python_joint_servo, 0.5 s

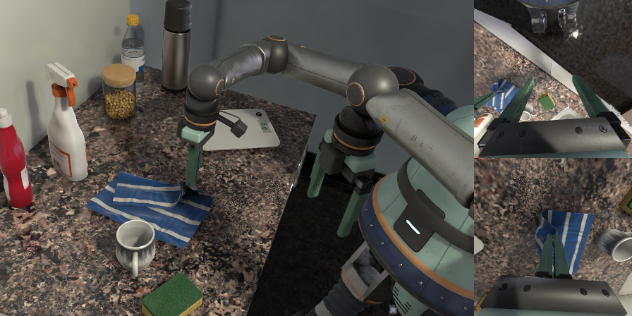R joints 80 62 -71 99 -92 94 -96, 462 -314 991, 8 8 -99, 74 66 11, 2. L joints 122 8 -90 91 122 -93 84, 347 -27 1148, 0 0 -100, 0 100 0, 80. Torso joints 365. Camera 777 367 1684, -40 -66 -64, -90 42 13
right.servo_j([1.389, 1.075, -1.246, 1.725, -1.611, 1.633, -1.671])
right.gripper.move(0.002)
left.servo_j([2.133, 0.141, -1.578, 1.589, 2.130, -1.630, 1.463])
left.gripper.move(0.080)
torso.move(0.365)

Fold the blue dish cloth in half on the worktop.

right.servo_j([1.443, 0.892, -1.297, 1.566, -1.635, 1.630, -1.646])
right.gripper.move(0.003)
left.servo_j([2.135, 0.140, -1.577, 1.586, 2.131, -1.632, 1.462])
torso.move(0.364)
